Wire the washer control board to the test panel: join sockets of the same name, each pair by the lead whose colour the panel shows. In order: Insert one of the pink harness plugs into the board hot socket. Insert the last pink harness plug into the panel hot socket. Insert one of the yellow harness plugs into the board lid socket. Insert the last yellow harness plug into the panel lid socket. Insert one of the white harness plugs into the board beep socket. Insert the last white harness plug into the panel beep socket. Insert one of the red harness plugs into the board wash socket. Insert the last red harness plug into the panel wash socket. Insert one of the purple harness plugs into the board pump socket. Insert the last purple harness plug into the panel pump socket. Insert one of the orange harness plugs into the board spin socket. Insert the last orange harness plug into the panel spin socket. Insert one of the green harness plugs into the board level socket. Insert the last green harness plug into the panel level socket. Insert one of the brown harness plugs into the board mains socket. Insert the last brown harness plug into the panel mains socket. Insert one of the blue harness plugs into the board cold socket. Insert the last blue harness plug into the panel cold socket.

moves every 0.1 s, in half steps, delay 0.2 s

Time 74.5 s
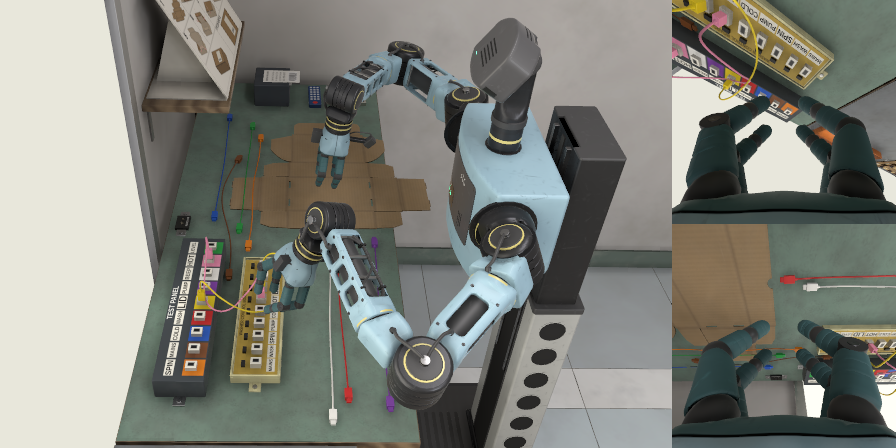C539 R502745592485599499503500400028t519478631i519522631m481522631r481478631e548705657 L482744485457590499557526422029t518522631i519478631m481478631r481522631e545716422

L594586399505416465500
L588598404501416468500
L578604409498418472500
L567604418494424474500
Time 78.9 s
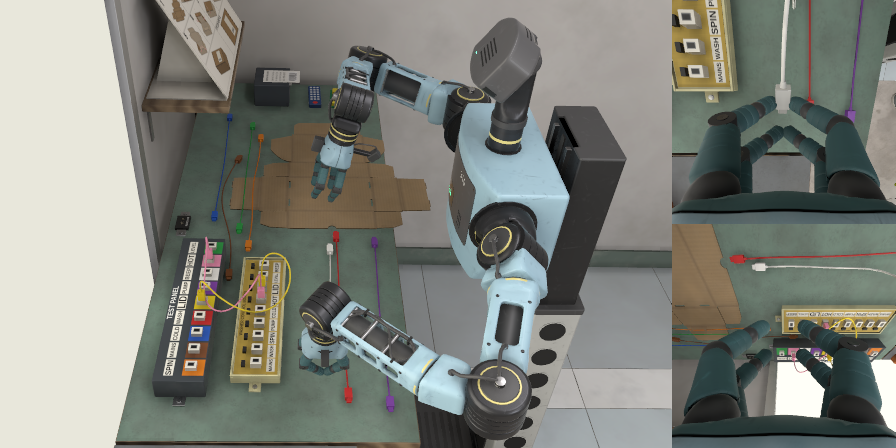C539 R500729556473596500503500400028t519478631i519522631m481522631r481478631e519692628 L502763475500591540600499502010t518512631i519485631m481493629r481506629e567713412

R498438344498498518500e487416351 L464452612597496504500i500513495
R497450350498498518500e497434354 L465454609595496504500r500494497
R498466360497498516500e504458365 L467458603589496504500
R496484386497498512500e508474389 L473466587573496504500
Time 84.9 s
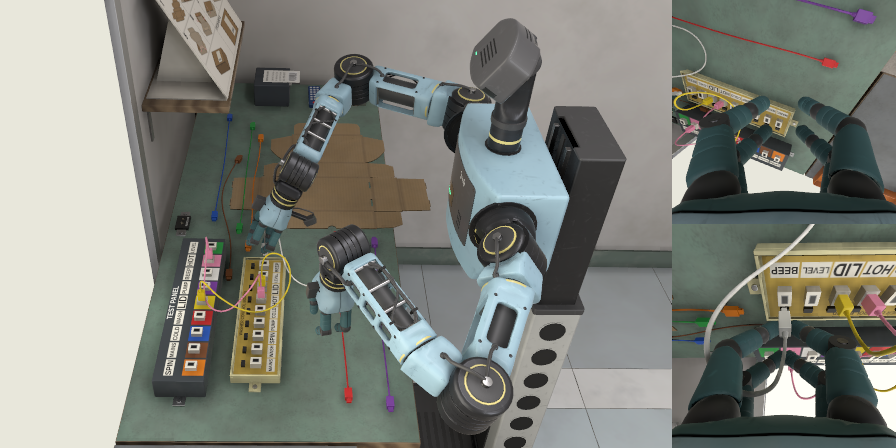C539 R463768556458591499503500400005t519491630i519511631m481505628r481496628e517700625 L504745479488598515519517403028t518522631i519478631m481479631r481522631e557715415

L508502495482516504500
hold
hold
hold
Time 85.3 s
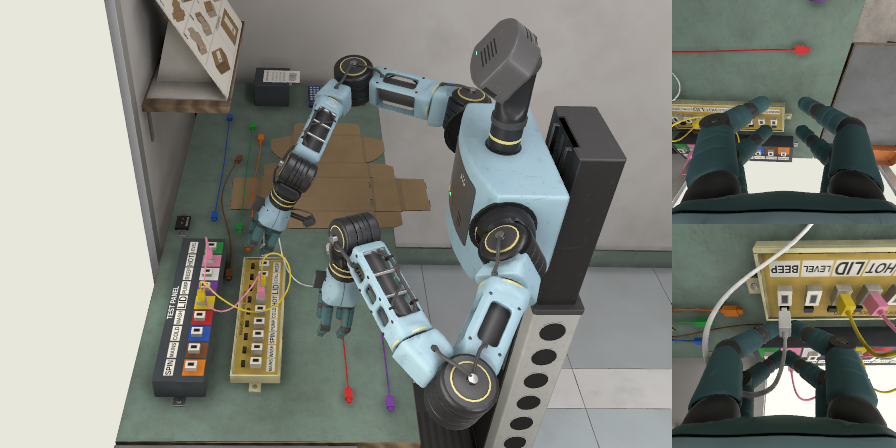C539 R463768556458591499503500400005t519491630i519511631m481505628r481496628e517700625 L506745477485599500503500400028t518522631i519478631m481479631r481522631e554715417

R502500502
L502500502
R502504502
R500516502496498498500
R500526502494496499500
R500528502
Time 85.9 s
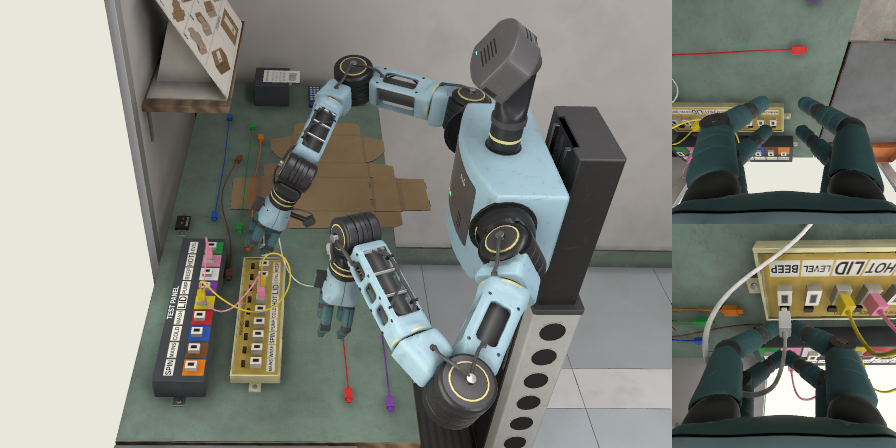C539 R463768556458591499503500400005t519491630i519511631m481505628r481496628e517701625 L506745477485599499502500400028t518522631i519478631m481479631r481522631e554715417

R500524502
R502520502
R502520502
R502520502
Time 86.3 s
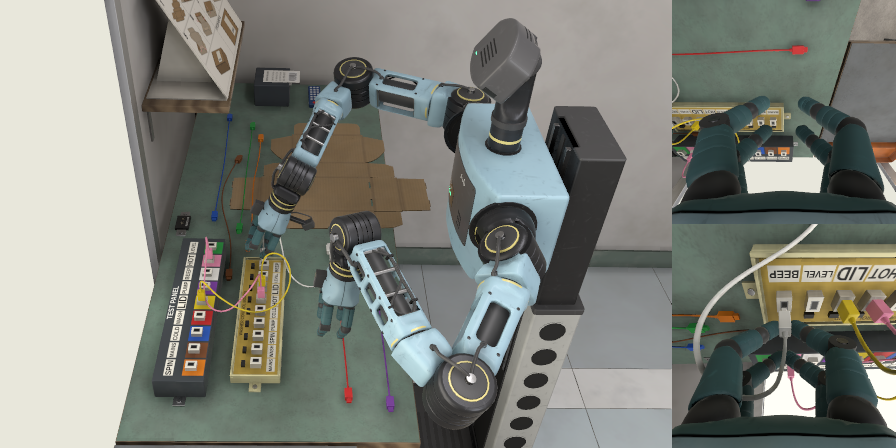C539 R463772556458591496504497400005t519491630i519511631m481505628r481496628e517703626 L506745477485599499502500400028t518522631i519478631m481479631r481522631e554715417

R502520502
R502518504
R502518504
R500516504
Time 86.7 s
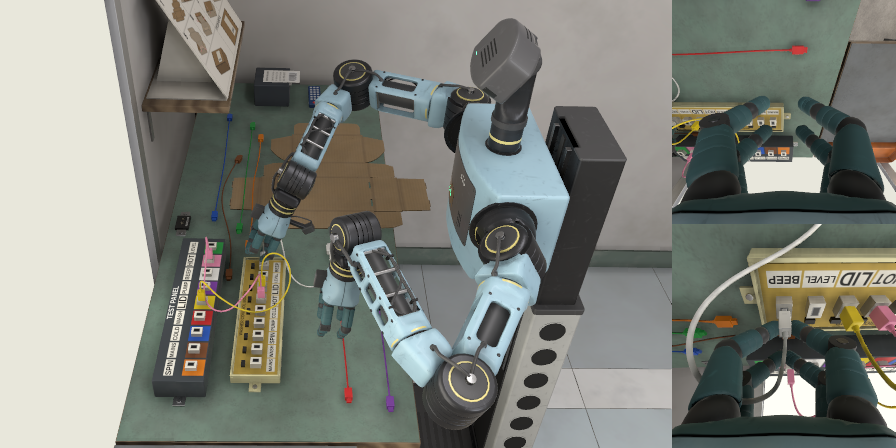C539 R463774556458591495504497400004t519491629i519511631m481505628r481496628e517704626 L506745477485599500502500400028t518522631i519478631m481479631r481522631e554715417

R500514504
hold
hold
hold
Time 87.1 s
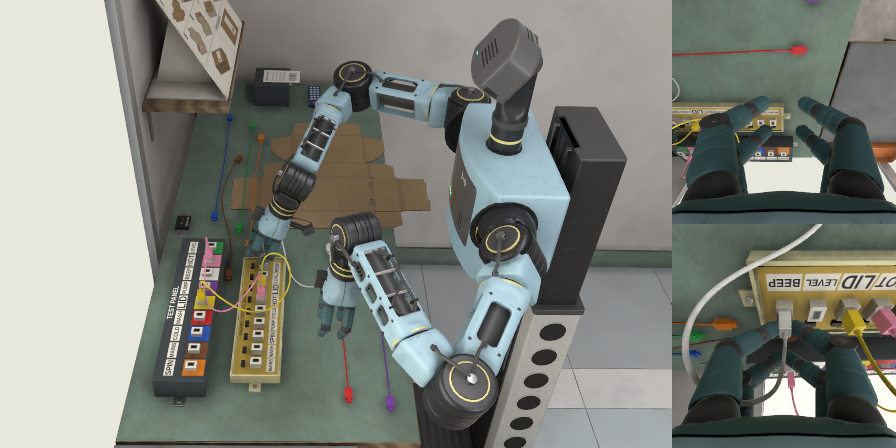C539 R463775556458591495504497400004t518491629i519511631m481505628r481496628e517705625 L506745477485599500503500400028t518522631i519478631m481479631r481522631e554715417

R500518504
R501528506
R501530506
R501526506
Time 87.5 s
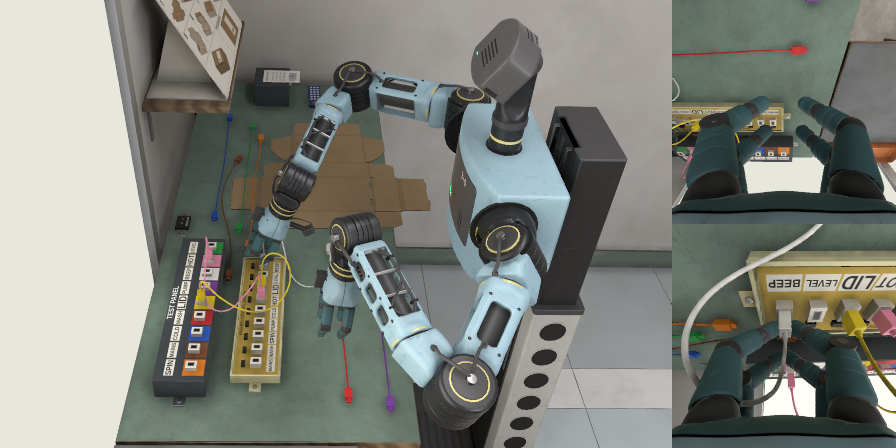C539 R463775556458591495504497400004t518491629i519511630m481505628r481496628e517705625 L506745477485599500502500400028t518522631i519478631m481479631r481522631e554715417

R500514504
R500504502
R500502502
hold
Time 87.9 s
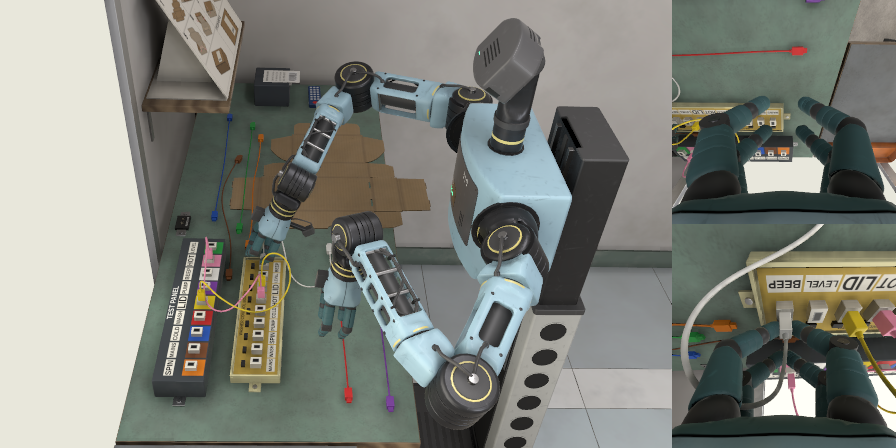C539 R463776556459591495504497400004t518491629i519512630m481505628r481496628e517705625 L506745477485599500502500400028t518522631i519478631m481479631r481522631e554715417

hold
hold
hold
Rt500523486i500464475m500471478r500529478
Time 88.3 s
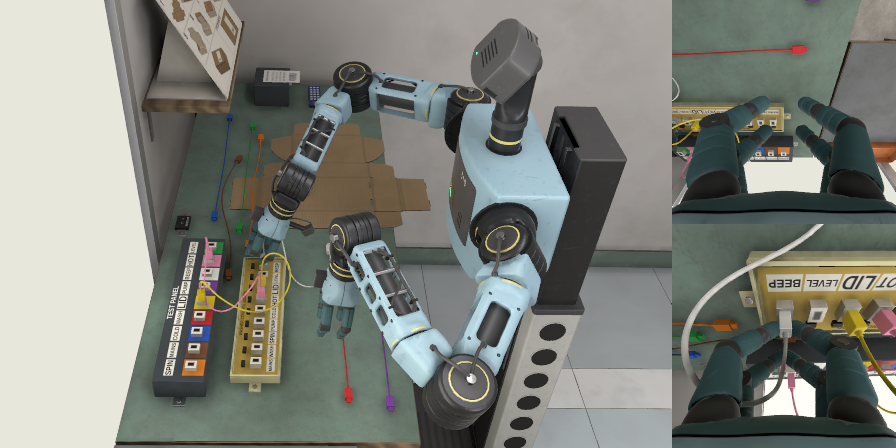C539 R463775556459591495504497400004t518491629i519512630m481505628r481496628e517705625 L506745477485599500502500400028t518522631i519478631m481479631r481522631e554715417

Rt500508496i500486494m500489494r500511494 L502502504
R504498504t500499500i500501500m500501500r500499500 L502506522500508500500e483500510
R508490503t500497500i500503500m500503500r500497500 L502510546500516500500
R516470505t500496500i500504500m500504500r500496500e503476508 L500518588500532498500e431510540
R527446506500500500500t500500499i500499500m500500499r500500499 L501524624500546498500e405512564
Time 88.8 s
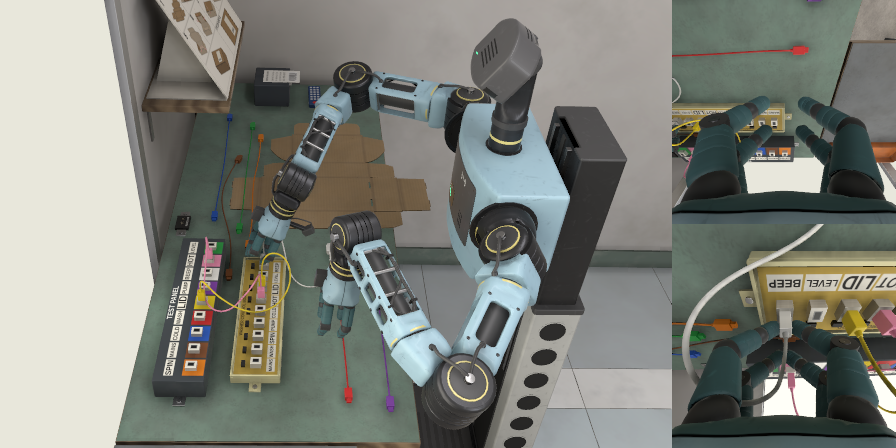C539 R463775556458591495504497400010t518489629i519515631m481507628r481493628e517705626 L506745479485599500499500400028t518522631i519478631m481479631r481522631e552716418

R539422507t500494501i500506500m500508501r500491501 L499528655500558498500e387498584
R547404508t500493501i500505500m500510502r500489502 L501532671500564498500e383498607
R551390512t500492501m500511502r500488502 L500534679502566498500e388502624
R552386520502500498500t500495501i500503500m500508502r500492502 L502534683502568500500
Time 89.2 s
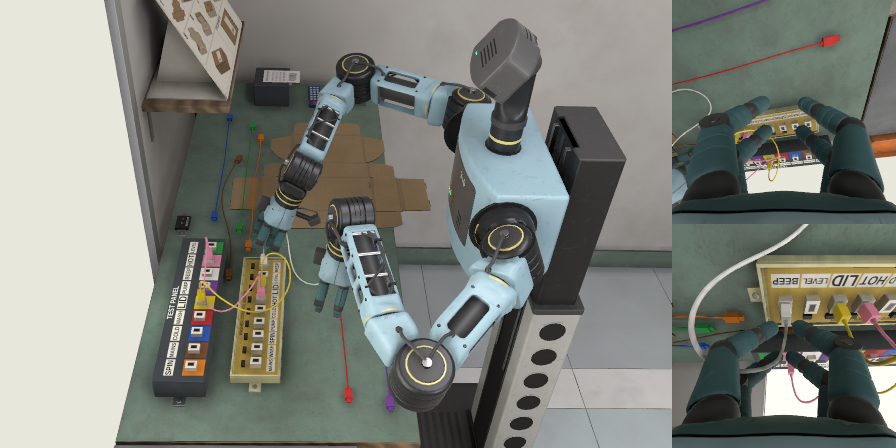C539 R468764557458591495504497400019t518484630i519519631m481513629r481487629e519699629 L505749501487599503472500404028t518522631i519478631m481479631r481522631e536717430

R540402543502500496500 L502534685504568500500
R524424572501500492500m500503501r500497501 L502534685504568502500
R506452610501502488500 L500534685504568502500
R490474637503502484500t500499500 L500534685506568503500
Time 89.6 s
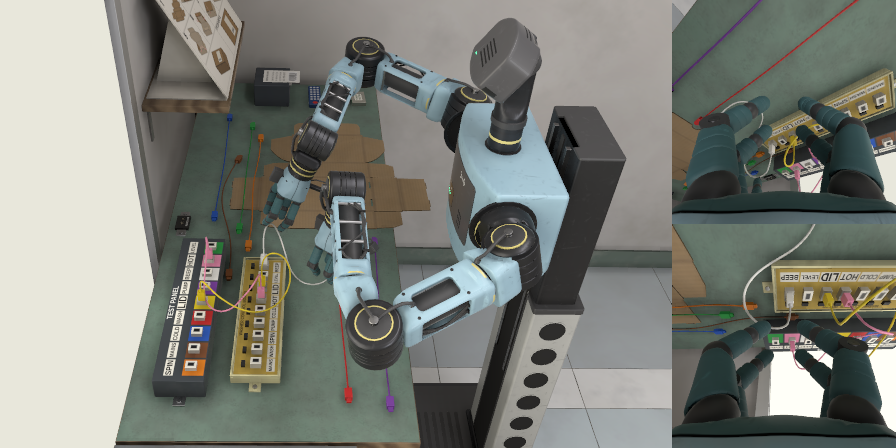C539 R474748562460591496504497400027t518479631i519522631m481521631r481479631e524692636 L505755530491599508439501420028t518522631i519478631m481479631r481522631e521719452

R480490656502502482500 L500538683506568503500
R474496663502500482500e572512566 L501542677508568505500
R472498665505500484500e567508554 L500556661508566505500
R472500665505500484500 L498570641509562507500
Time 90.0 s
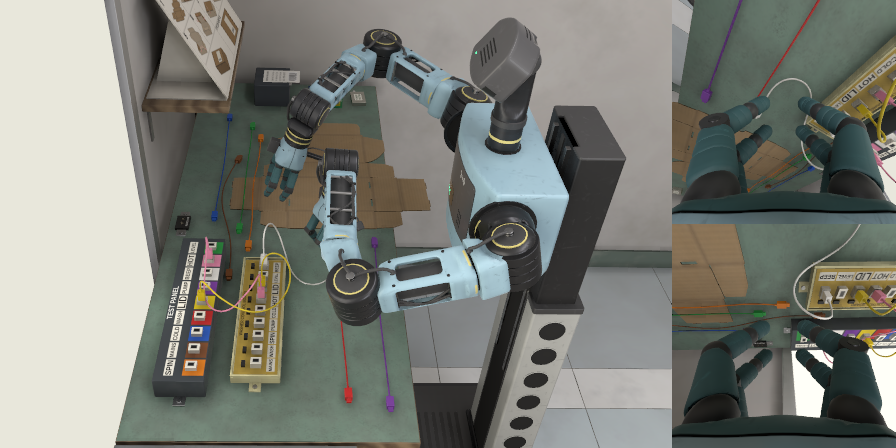C539 R472745585468595496504497400028t518478631i519522631m481521631r481478631e535694649 L504760559494599512415501448028t518522631i519478631m481479631r481522631e516719477

R472500665505502484500 L499572606506550505500
R472500663505502484500 L498564572506538505500
R474500657505502484500 L499542540
R476500645505502486500
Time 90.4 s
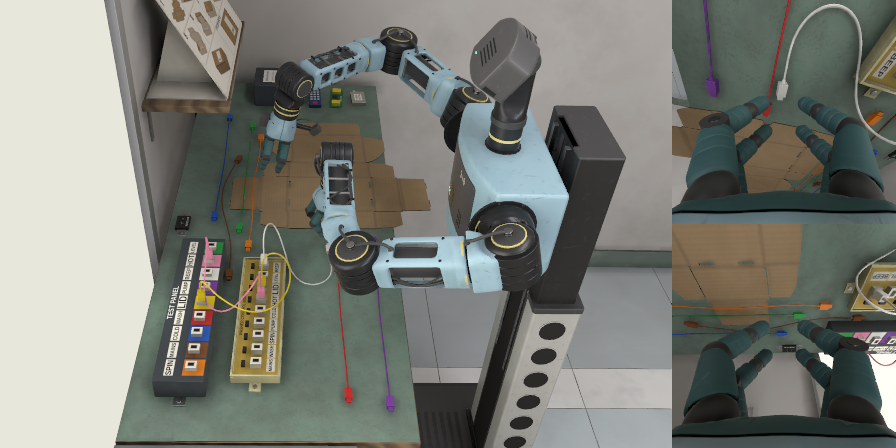C539 R467745612477597498503499400028t518478631i519522631m481522631r481478631e544695655 L504771578496599516403500475028t518522631i519478631m481479631r481522631e518722493

R480500618503502488500
R485500586503500492500e494496497 L500504500502502502500
R492500551e496490496
Re494494497 L502502498
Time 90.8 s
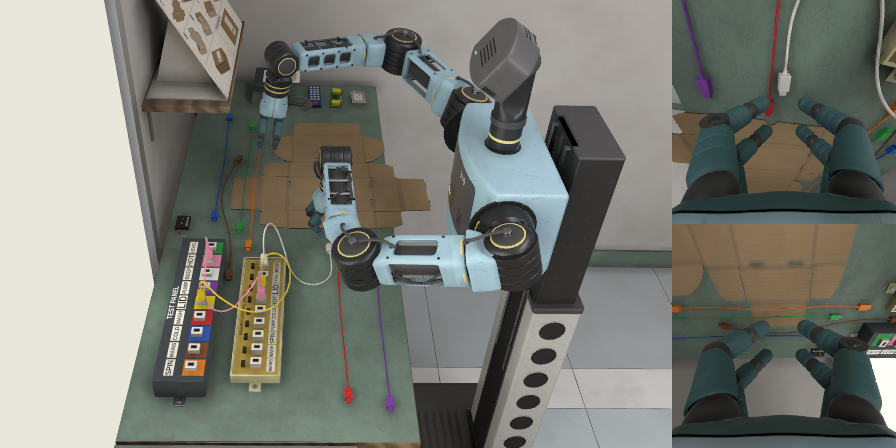C539 R464745633484599499503499400028t518478631i519522631m481522631r481478631e546696656 L504773581496598518402500480028t518522631i519478631m481479631r481522631e519723495

hold
R502500500502502500500
hold
R502500498
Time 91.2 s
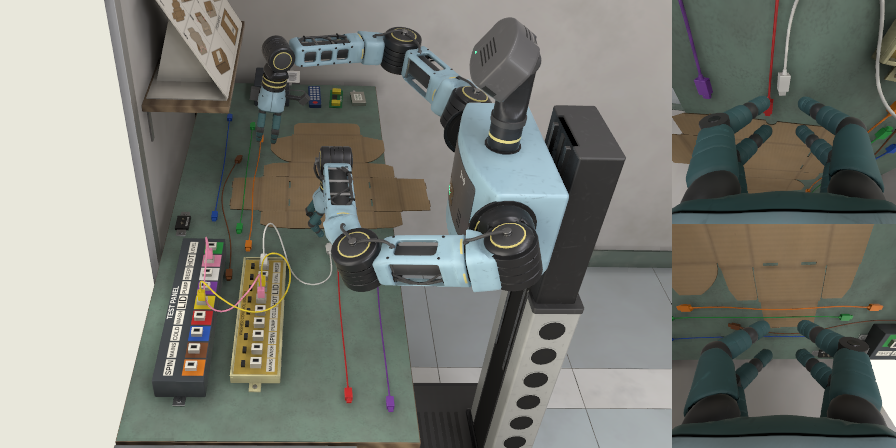C539 R463745636485599500503500400028t518478631i519522631m481522631r481478631e545696656 L504774581496598518402499480028t518522631i519478631m481479631r481522631e519723495

hold
hold
R502500496 L502500496
R501500494 L501502494
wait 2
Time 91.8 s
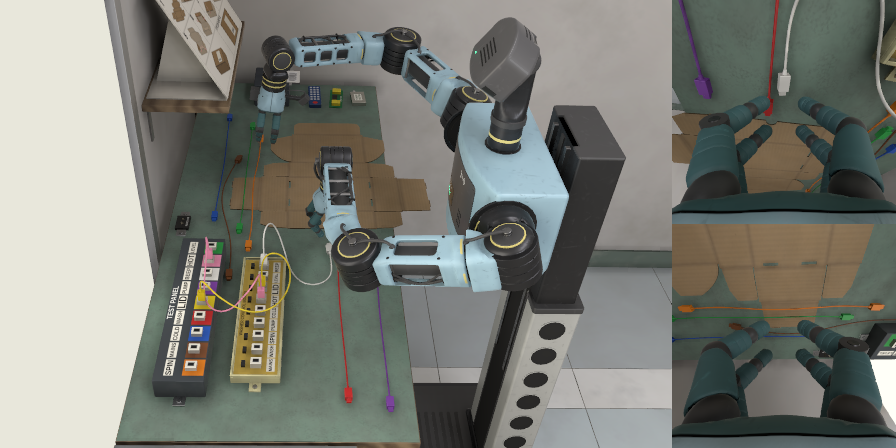C539 R463745636485599500502500400028t518478631i519522631m481522631r481478631e545696655 L504773580496598518402499480028t518522631i519478631m481479631r481522631e519723495

hold
R504500498
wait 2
L504514498512506501500t500499500i500502500m500502500r500498500
L504530496524510502500t500496499i500507498m500507498r500493498
L506548497534514503500t500498499i500503499m500503499r500497499
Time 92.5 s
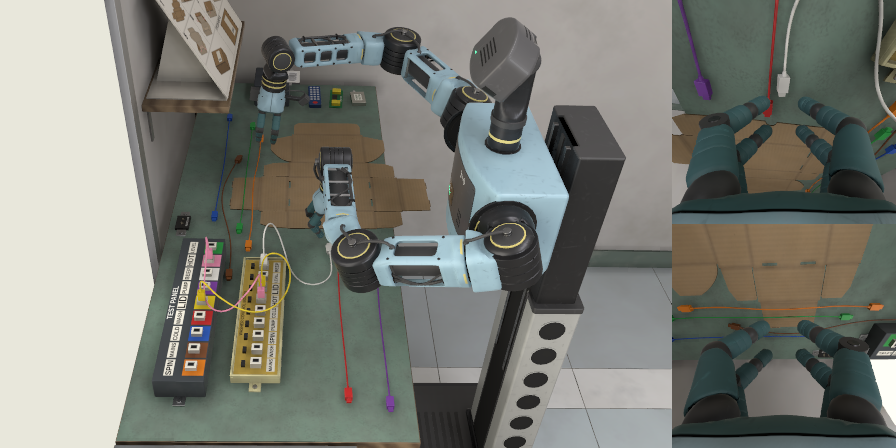C539 R463745635485599500502500400028t518478631i519522631m481522631r481478631e545696655 L504774580496598518402499480028t518522631i519478631m481479631r481522631e519723494

L504560500537516505500t500494499i500508498m500508498r500492498
L504556504528512504500t500501501i500498501m500497501r500503501
L505544508t500497501i500502501m500502501r500498501
L503528506t500497501i500502502m500502502r500499502
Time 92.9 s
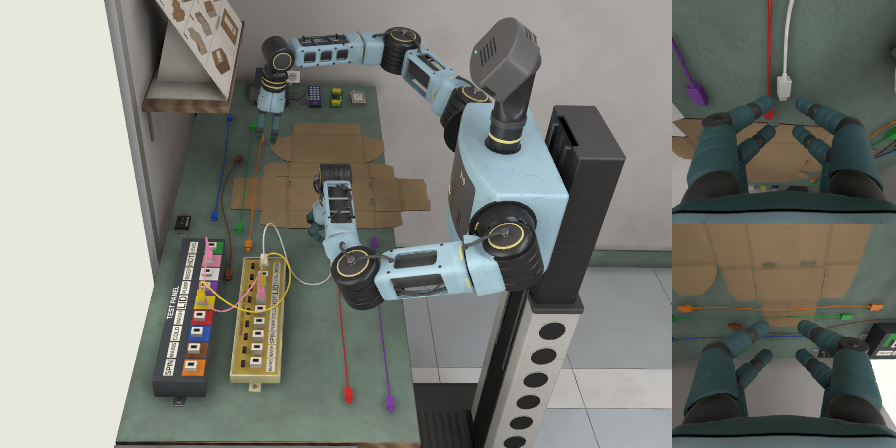C539 R463745635485599500502500400028t518478631i519522631m481522631r481478631e545696655 L504781581496594535401500488018t518518630i519484630m481484630r481516629e520731485

Li500503501m500503501r500497501
R502500498 L502508502t500495500i500504500m500504500r500496500
Lt500499499i500502499m500502499r500498499
Lt500488495i500519492m500519492r500482492
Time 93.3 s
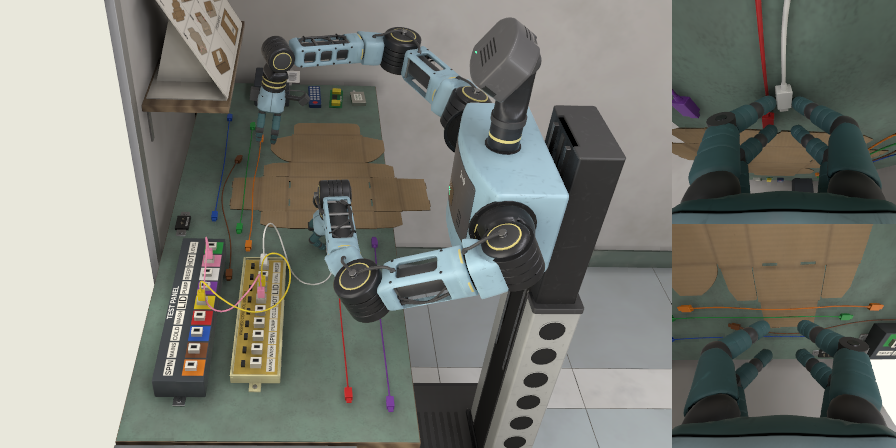C539 R463745635485599500502500400028t518478631i519522631m481522631r481478631e545696655 L504785582496592539401500490015t518515631i519484631m481485631r481515631e521733485

L500502500t500478488i500534480m500532480r500468481
L500490500t500473484i500541472m500536473r500464474
L500474498t500476486i500539474m500529478r500471479
L501448494502496498500t501477487i500538475m500528480r500472480
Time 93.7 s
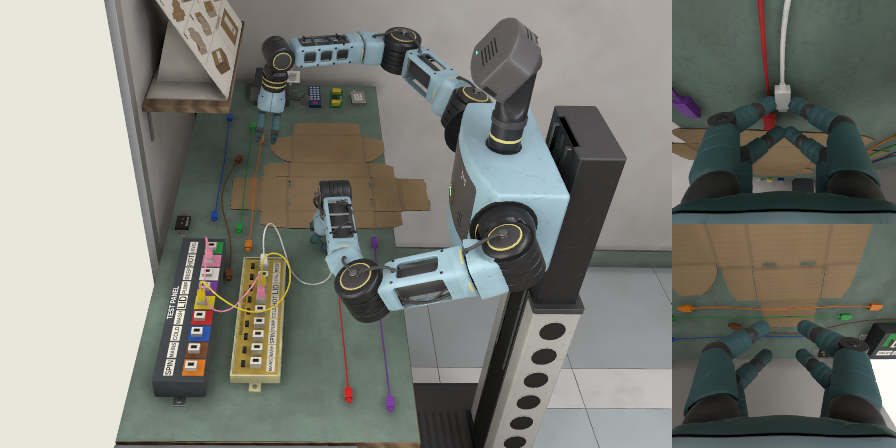C539 R463745635485599500502500400028t518478631i519522631m481522631r481478631e545696655 L505785582497592539401501490009t518511629i519486630m481495628r481506628e521733485

R505498494 L501428488503488494500t501478488i500537476m500527481r500473481
R512494479500500502500 L500422472511468485500
R521488460500500504500 L498430456516446473500t500479488i500536477m500526481r500474482e495494442
R533476423501500506500 L497444438523424460500m500526482
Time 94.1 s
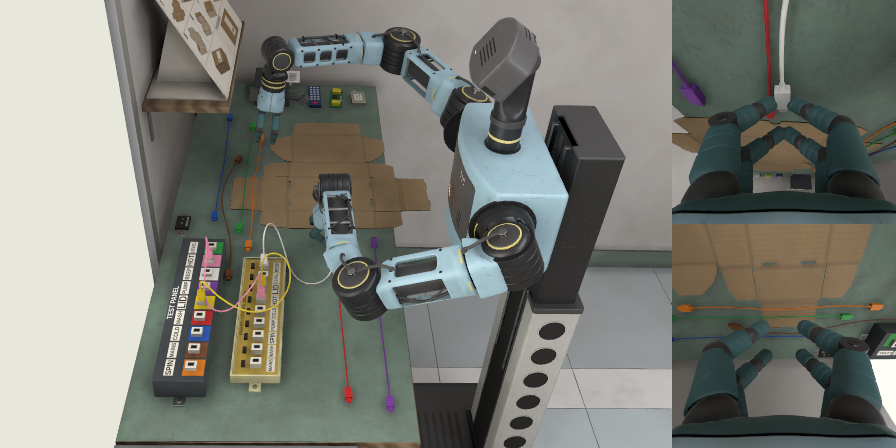C539 R463745635485599500502500400028t518478631i519522631m481522631r481478631e545696656 L504777581497591540401502486008t519511629i519486630m481496628r481505627e520730483

R549466389501500508500 L496454426528408449500t500479489i500535478
R560456362499498510500 L495462418531400439500r500474483
R567452350499498512500e493476493 L495466414530398433500
R573450343499498512500 L495468414532400429500
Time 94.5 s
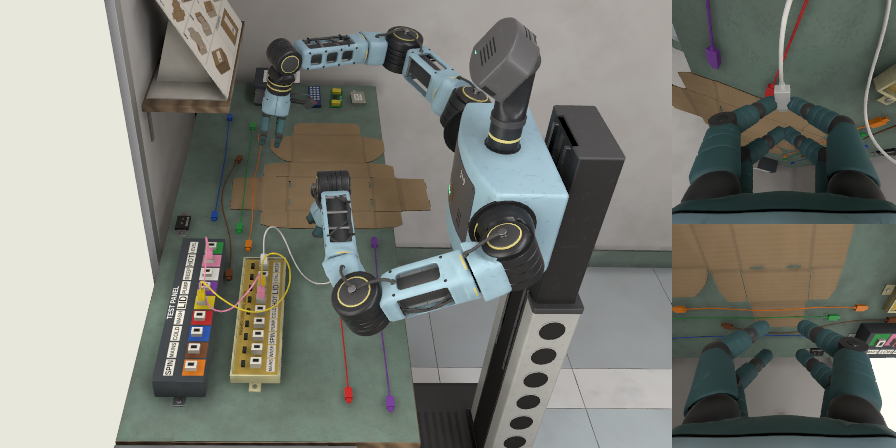C539 R468741623482598501502501400028t518478631i519522631m481522631r481478631e547695656 L503767572497586550418526450008t519511629i519486630m481496628r481505627e522733468

R574450339499500510500 L495470414532404425500
R574450339499500510500 L493470414531406423500
R574450337497500510500 L493470414531410419500i500535479m500525483r500475483
R572450337497500510500e436444435 L493470414531412415500
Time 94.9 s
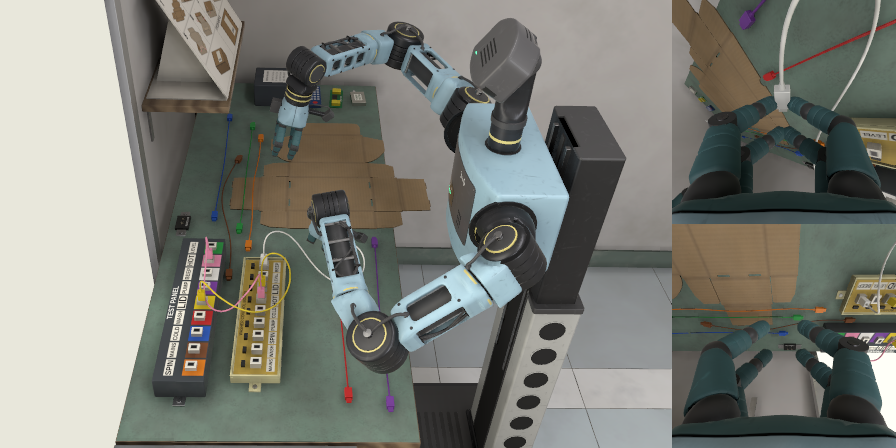C539 R479733599475597501503501400028t518478631i519522631m481522631r481478631e543690653 L502761559498577564471560426008t519511629i519486630m481495628r481505628e531740453

R574450337497498510500 L495470414530416411500
R574450337499498512500 L495470416530420407500
R574452337499498512500 L495470416532424405500t500480490i500534479m500524484r500476484
R574452337499500512500 L495468416532428401500
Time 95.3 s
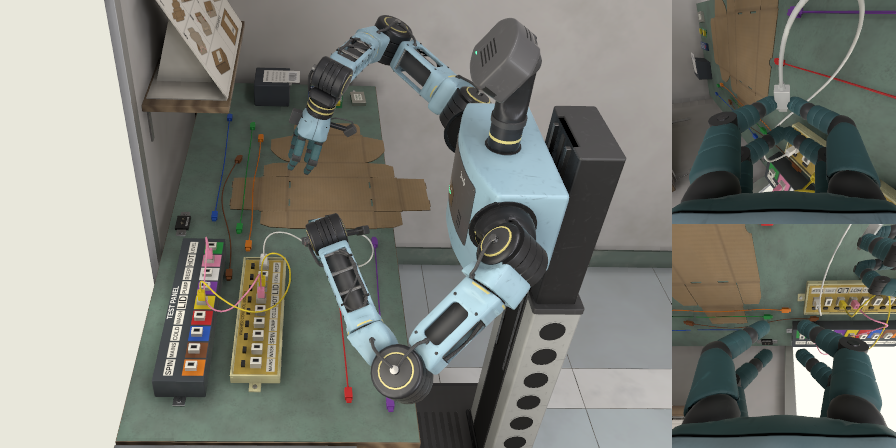C539 R488725577470595500502501400028t518478631i519522631m481522631r481478631e535684646 L501757548497568574528571436008t519511629i519486631m481495628r481505628e539742443

R570454337497500512500e452428360 L495470416531432399500
R562464338497498510500e463434353 L495470420529436399500e559480443
R549478347497498510500 L496472426528444405500t500481490i500533480r500477485
R533492373499498508500 L497476440523454422500m500523485
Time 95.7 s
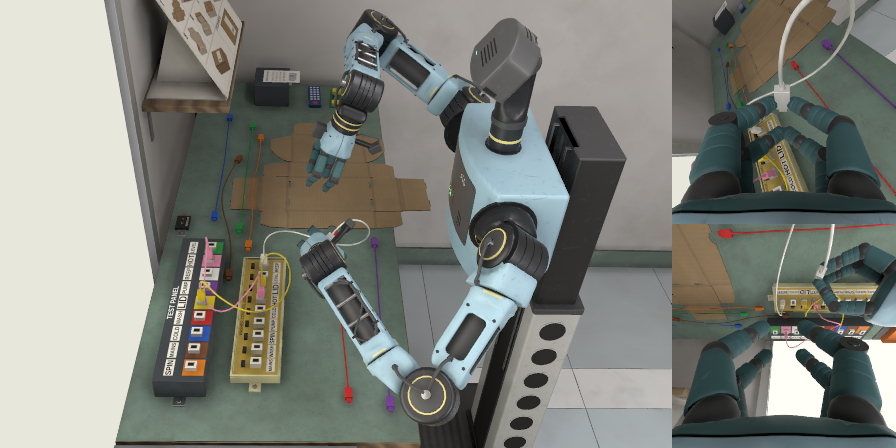C539 R500716548462593500502501400028t518478631i519522631m481522631r481478631e523670621 L500751533498554584586543474008t519511629i519486631m481495628r481505628e552742431

R518502404 L496482456519468442500
R507506443498500504500 L498490476511480465500
R504504474 L499496490
hold
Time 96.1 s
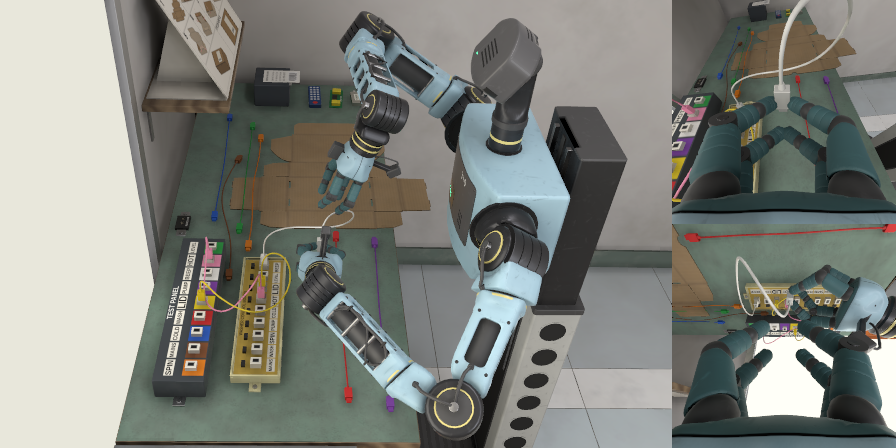C539 R505715528459591500503502400028t518478631i519522631m481522631r481478631e521666604 L499746523497543590600505501009t519511629i519486631m481495628r481505628e558739425

hold
hold
R502502500
hold
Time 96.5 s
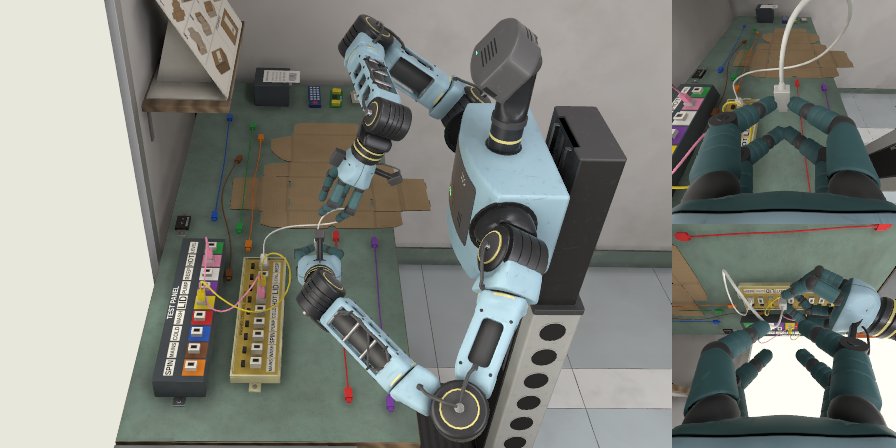C539 R505715526458591500503501400028t518478631i519522631m481522631r481478631e521666602 L499746522497542591600500504009t519511629i519486631m481495628r481505628e559738425

L502502504
R503504506 L503502506
hold
L502502504
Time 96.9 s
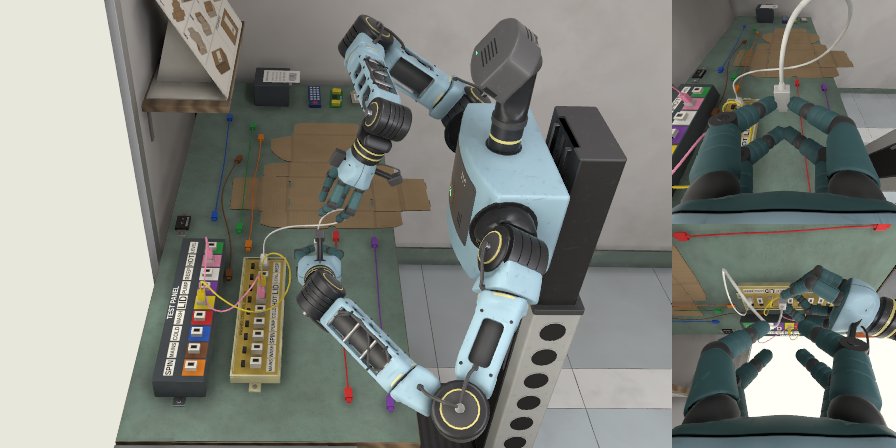C539 R505715526458591500503501400028t518478631i519522631m481522631r481478631e521666602 L499746522497542591600500504009t519511629i519486631m481495628r481505628e559738425

hold
hold
R492518503498500498500
R482536506496500496500t500506498i500491497m500491497r500510497
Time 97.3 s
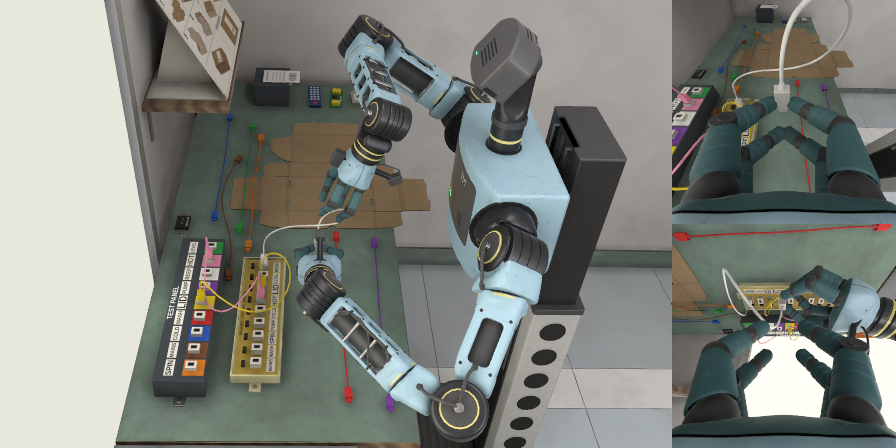C539 R505715526458591500503501400028t518478631i519522631m481522631r481478631e521666603 L499746523497542591600500504009t519511629i519486631m481495628r481505628e558739425

R466564507495500494500t500503500i500498500m500498500r500502500
R459586508495500494500t500508498i500487496m500487496r500513496e481540514
R456592506t500498501i500502501m500502501r500498501
R462588503t500498501r500497501
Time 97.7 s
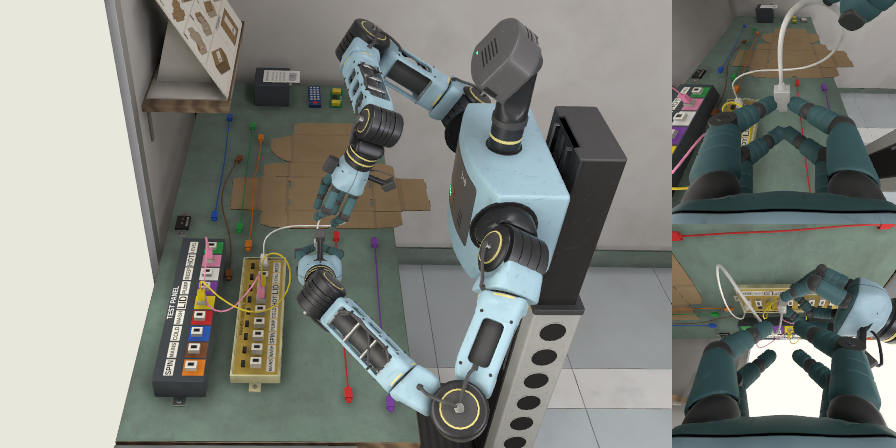C539 R500723527460592498503499400018t518482630i519517630m481516630r481484630e518671604 L499746523497542591600500504009t519511629i519486631m481495628r481505628e558739425

R474568502t500496502i500506502m500506502
R484548501498498500500t500503501i500498501m500498501r500502501
R492528501i500497501m500497501r500503501
R496516500t500505500r500504501
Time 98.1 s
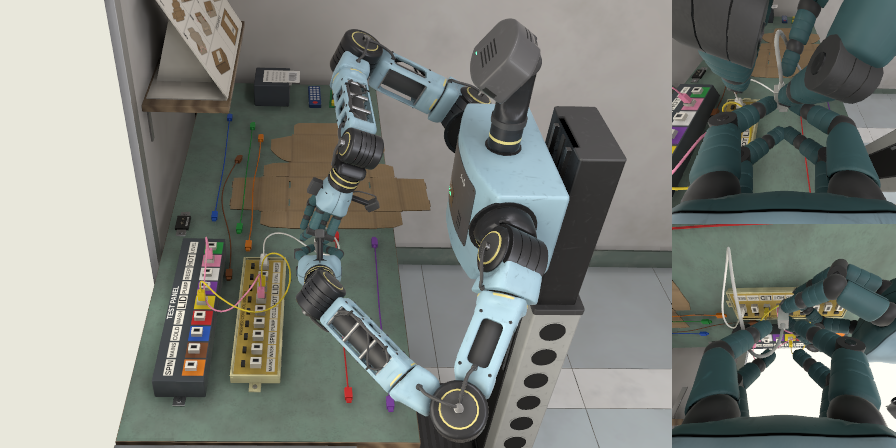C539 R495734527461592497503498400022t518480631i519518630m481518630r481482631e516675604 L499746523497542591600500504009t519511629i519486631m481495628r481505628e558739425

Rt500506500i500496500m500496500r500505500
R500504502t500506500i500495500m500495500r500505500
Rt500501500i500499500m500499500r500502500
Rt500508497i500489496m500489496r500512496 Lt500485493i500526486m500518489r500482489
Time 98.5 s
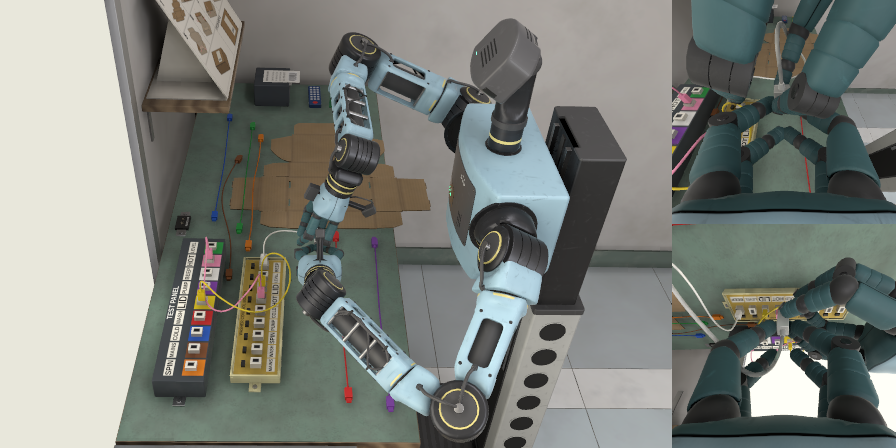C539 R494737527461592496503498400010t518487632i519513631m481513631r481488631e516677605 L499746523497542591600500504009t519511629i519486631m481495628r481505628e558739425

Rt500515493i500479490m500480490r500521490 L502500502t500495498i500509497m500507497r500494497
Rt500518492i500475487m500477488r500524487 L502498498t500501500i500499500m500499500r500501500
Rt500516492i500477488m500482490r500517490 L503492484t500503500i500497500m500497500r500503500
Rt500515493i500478489m500484492r500516491 L503486466498502502500t500505500i500495500m500495500r500504500
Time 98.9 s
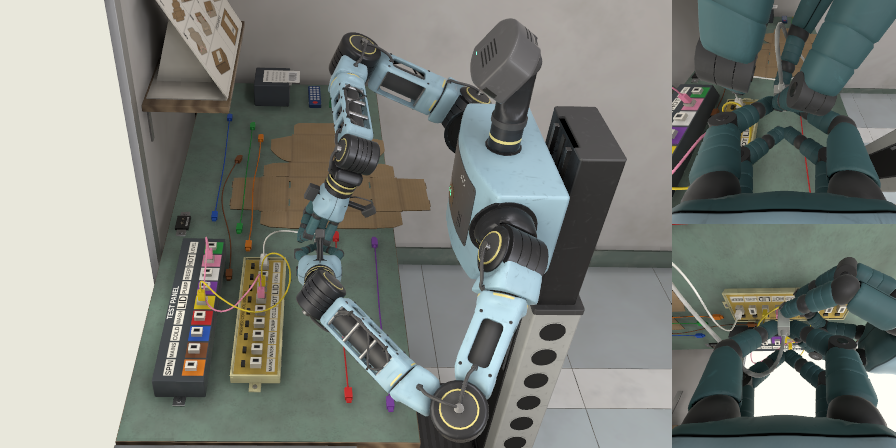C539 R494737527461592496503498400006t518489631i519511631m481506629r481495629e516677605 L499746523497542591600500504011t519512630i519485631m481494628r481507628e558739425

Rt500513494i500480490m500485493r500514492 L505478441491508511500t500507500i500494499m500490501r500509501
R500502504t500516492i500475487m500481490r500519489 L510476425482514520500t500507501i500494499m500489502r500511502
R489502511t500526485i500463474m500468477r500531476 L511480425469522535500i500497500m500490502r500510502
R472502523t500531478i500456463m500462466r500537466 L512490431458530548500t500503501m500493502r500507502
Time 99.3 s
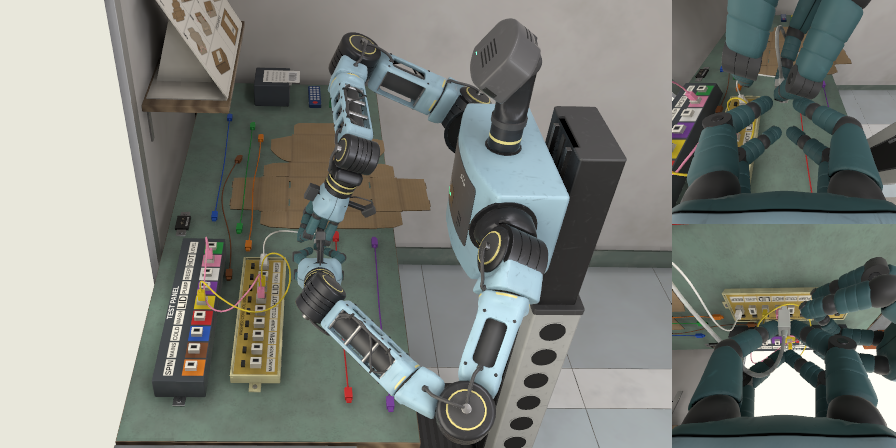C539 R494737527461592496503498400006t518489631i519511631m481506629r481495629e516677605 L499743515497545589600505501024t519519630i519479631m481486629r481514629e561735421

R441504541500502502500 L513496439451538556500m500495501
R413504560t500531479r500538466 L511502445445542559500r500503501
R388506574e507516554 L511504447443548557500
R375508581502500504500e506518548 L511504447443552555500
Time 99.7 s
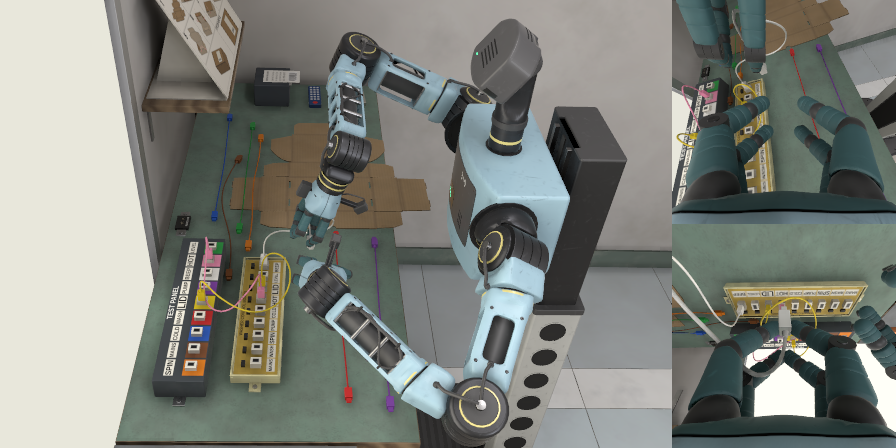C539 R486737531461592497503498400005t518491630i519511631m481505628r481496629e516679609 L501742504497565576593529479028t519522631i519477631m481479631r481521631e562728417

R364510572e500520528 L513504447442556551500
R358512555e492524503 L513504447442558547500
R352518527502500504500e481530466 L513504447441560541500
R350524503e476536436 L513506447441562537500
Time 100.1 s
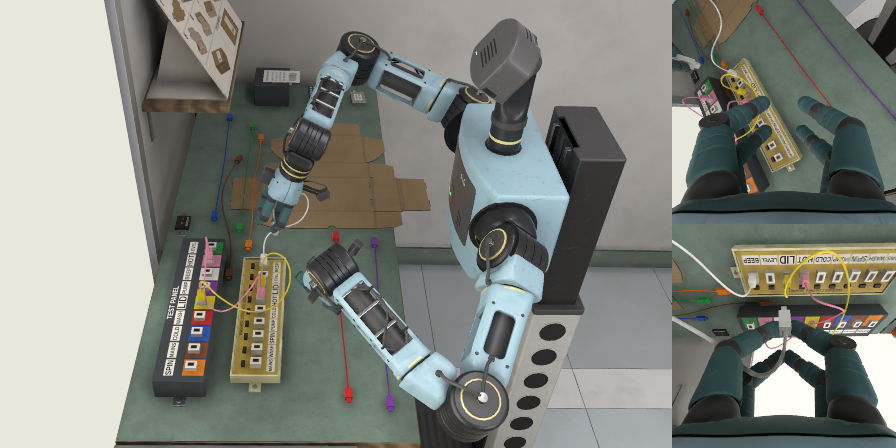C539 R465738543460592497503498400004t518491630i519511631m481505628r481496629e516682615 L503743495494584554571542443028t519522631i519477631m481478631r481522631e560723417

R358534488501500506500e473544416 L513506447440564531500
R376542483501500506500e478546412 L513506447440566525500
R406558484e483548421 L514506449440566521500
R437570489 L512506455441564519500e474482506
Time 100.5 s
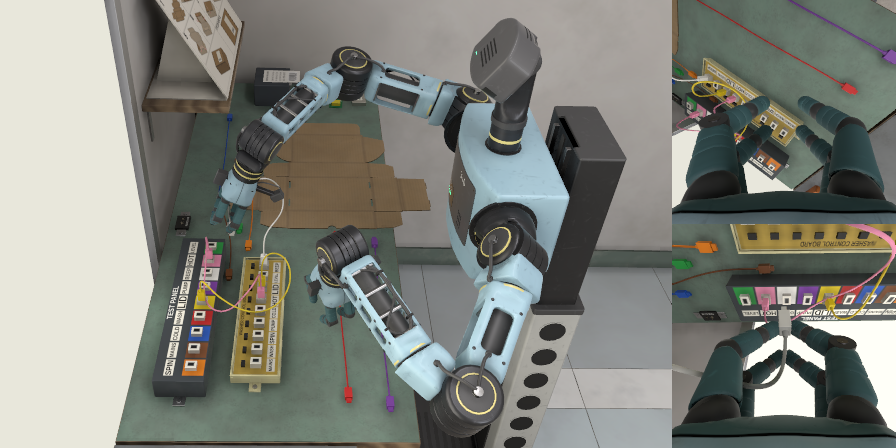C539 R442743542460592498503499400004t518491630i519511631m481505628r481496629e512689604 L504744485490596528538529412028t519522631i519478631m481478631r481522631e557720417

R463578493 L511504463453552514500e484474501
R480580498 L510504473465538509500e490478499
R490568497 L507502483478522506500
R496552498
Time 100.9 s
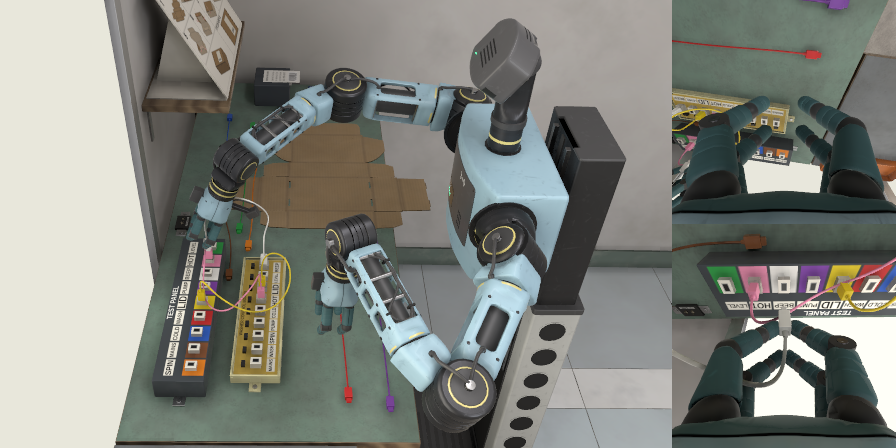C539 R434754541459591498503500400004t518491630i519511631m481505628r481496629e510696596 L506745478487599504508505400028t519522631i519478631m481478631r481522631e554717417

R498530500
hold
R502506502
hold
